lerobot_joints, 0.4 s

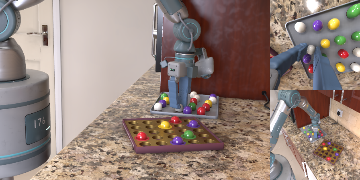R joints -26 46 97 0 37 54, 551 249 23, -1 0 -100, 48 88 -1, 24. Torso joints 285. Camera 727 -976 361, -26 94 -23, 96 27 2
{"j1.pos": -25.6, "j2.pos": 46.0, "j3.pos": 97.1, "j4.pos": 0.0, "j5.pos": 37.3, "j6.pos": 54.2, "grip.pos": 27, "t1.pos": 284.6}

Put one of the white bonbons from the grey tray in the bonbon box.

{"j1.pos": -25.5, "j2.pos": 43.7, "j3.pos": 97.5, "j4.pos": 0.0, "j5.pos": 39.1, "j6.pos": 54.1, "grip.pos": 27, "t1.pos": 284.6}
